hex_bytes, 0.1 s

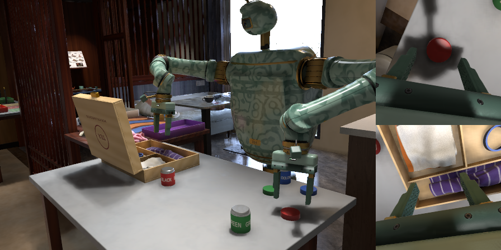R -121 288 1263, -10 99 -9, -62 1 78, 72. L 266 382 796, -10 98 -15, -85 0 53, 73. Base. Camera 437, -1 21 98, 100 5 0

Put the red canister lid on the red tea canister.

8008008008008008005818057FE8418008008005E4800800800
